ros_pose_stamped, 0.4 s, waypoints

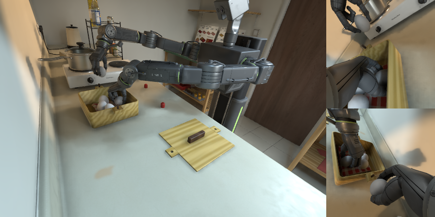R 670 -254 133, 0 -1 -100, 78 62 -1, 38, tips 13 13 105, 20 62 105, 5 63 106, -8 35 47, -18 35 43. L 639 -109 29, 0 0 -100, -57 82 0, 35, tips 13 -12 105, 20 -61 105, 6 -60 105, -9 -36 47, -18 -35 43. Base. Camera 838 552 403, -49 -70 -52, -84 54 7
right_pose: {position: {x: 0.6699, y: -0.2540, z: 0.1326}, orientation: {x: 0.434, y: 0.901, z: -0.003, w: 0.000}}
right_gripper: {position: 0.0375}
right_thumb: {thumb_x: 0.0130, thumb_y: 0.0125, thumb_z: 0.1046}
right_index: {index_x: 0.0200, index_y: 0.0623, index_z: 0.1054}
right_middle: {middle_x: 0.0052, middle_y: 0.0630, middle_z: 0.1055}
right_ring: {ring_x: -0.0080, ring_y: 0.0351, ring_z: 0.0473}
right_little: {little_x: -0.0183, little_y: 0.0350, little_z: 0.0430}
left_pose: {position: {x: 0.6391, y: -0.1089, z: 0.0294}, orientation: {x: 0.298, y: -0.955, z: 0.002, w: 0.000}}
left_gripper: {position: 0.0354}
left_thumb: {thumb_x: 0.0132, thumb_y: -0.0123, thumb_z: 0.1048}
left_index: {index_x: 0.0205, index_y: -0.0606, index_z: 0.1054}
left_middle: {middle_x: 0.0055, middle_y: -0.0602, middle_z: 0.1050}
left_ring: {ring_x: -0.0087, ring_y: -0.0360, ring_z: 0.0467}
left_little: {little_x: -0.0183, little_y: -0.0353, little_z: 0.0429}
base: {forward: 0.0000, left: 0.0000, turn_left: 0.000}

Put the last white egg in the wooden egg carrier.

right_pose: {position: {x: 0.6696, y: -0.2535, z: 0.1325}, orientation: {x: 0.434, y: 0.901, z: -0.003, w: 0.000}}
right_gripper: {position: 0.0226}
right_thumb: {thumb_x: 0.0139, thumb_y: 0.0322, thumb_z: 0.1008}
right_index: {index_x: 0.0189, index_y: 0.0522, index_z: 0.1036}
right_middle: {middle_x: 0.0047, middle_y: 0.0523, middle_z: 0.1025}
right_ring: {ring_x: -0.0081, ring_y: 0.0353, ring_z: 0.0471}
right_little: {little_x: -0.0181, little_y: 0.0351, little_z: 0.0429}
left_pose: {position: {x: 0.6393, y: -0.1091, z: 0.0281}, orientation: {x: 0.298, y: -0.955, z: 0.002, w: 0.000}}
left_gripper: {position: 0.0388}
left_thumb: {thumb_x: 0.0132, thumb_y: -0.0109, thumb_z: 0.1047}
left_index: {index_x: 0.0205, index_y: -0.0621, index_z: 0.1054}
left_middle: {middle_x: 0.0053, middle_y: -0.0612, middle_z: 0.1050}
left_ring: {ring_x: -0.0090, ring_y: -0.0353, ring_z: 0.0470}
left_little: {little_x: -0.0180, little_y: -0.0353, little_z: 0.0431}
